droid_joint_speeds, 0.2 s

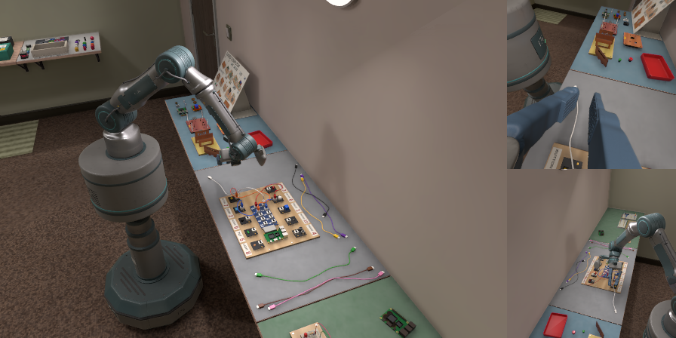R joints 66 47 98 29 77 31, 317 -347 144, 19 71 -67, 92 -36 -12, 22. Torso joints 221. Base. Camera -499 -1428 1063, 54 60 -58, 73 -68 -3

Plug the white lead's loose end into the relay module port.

[0.00, 0.26, 0.10, 0.10, 0.13, -0.74, 0.76, 0.000, 0.000, 0.000, 0.00]
